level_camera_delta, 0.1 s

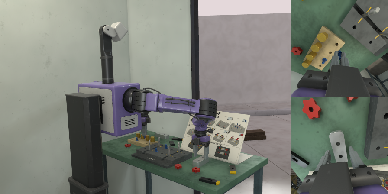R 299 564 1532, -1 100 0, -73 0 68, 60. L -29 514 1877, 0 100 0, -34 0 -94, 11. Base. Camera 613, -1 13 99, 100 4 0

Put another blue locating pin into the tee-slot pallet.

R500500500500500500500 L529495437500500500489 B500500500
